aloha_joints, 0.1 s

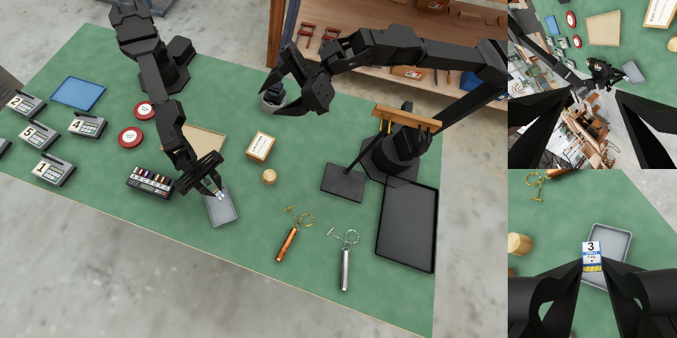R joints 45 33 74 20 48 148, 438 -18 84, 12 49 -86, 92 -38 -9, 21. L joints 63 -11 91 -2 50 64, 270 70 353, 37 -67 -65, 15 73 -67, 55. Camera 603 176 779, -37 -16 -92, -41 91 1
[1.101, -0.194, 1.594, -0.039, 0.875, 1.115, 0.84, 0.785, 0.572, 1.296, 0.357, 0.845, 2.591, 0.32]

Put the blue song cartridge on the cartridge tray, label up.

[1.101, -0.194, 1.594, -0.039, 0.875, 1.115, 0.84, 0.784, 0.617, 1.255, 0.257, 0.845, 2.716, 0.17]
